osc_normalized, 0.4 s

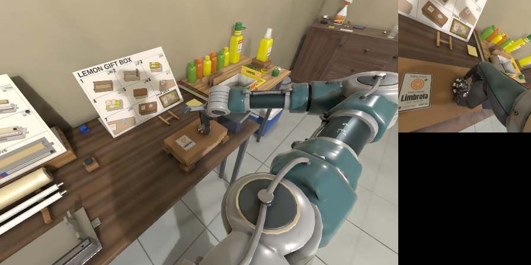R 356 -503 85, 0 0 -100, 74 -67 0, 35, tips 15 12 124, 14 79 125, 7 44 66, -10 42 59, -22 40 54. Base. Head -56 45. Camera 95 -73 559, 39 -58 -71, -83 -55 0

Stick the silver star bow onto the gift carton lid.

[0.000, 0.000, 0.000, 0.000, 0.000, 0.000, 0.08, -0.001, -0.012, 0.000, 0.006, 0.031, 0.000, 0.000, -0.001, 0.037, 0.001, 0.003, 0.018, -0.005, -0.001, 0.025, 0.000, 0.000, 0.000, 0.000, 0.000]
